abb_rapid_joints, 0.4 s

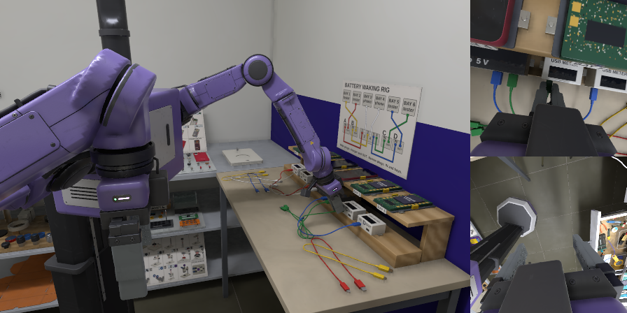R joints 136 106 75 142 -4 -159 86, 280 -360 315, 0 0 -100, 42 -91 0, 94. L joints 121 10 -1 90 -71 -15 91, 608 351 68, 40 21 -89, 45 -89 -1, 12. Torso joints 772. Base. Camera 479 -655 556, -22 93 -30, 97 22 -1
T_ROB_R: MoveAbsJ [135.6,106.2,74.7,141.7,-3.7,-159.3,86.1], vmax, fine, tool0;
T_ROB_R: g_MoveTo 94.0;
T_ROB_L: MoveAbsJ [120.7,10.2,-0.7,90.4,-70.6,-15.0,91.2], vmax, fine, tool0;
T_ROB_L: g_MoveTo 11.7;
Set_torso [772.4];
Set_base [0.0,0.0,0.0];

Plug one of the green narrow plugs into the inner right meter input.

T_ROB_R: MoveAbsJ [135.6,106.2,74.7,141.7,-3.8,-159.2,86.1], vmax, fine, tool0;
T_ROB_L: MoveAbsJ [120.8,9.9,-1.1,90.8,-71.1,-14.0,91.4], vmax, fine, tool0;
T_ROB_L: g_MoveTo 26.7;
Set_base [-0.3,0.0,0.0];
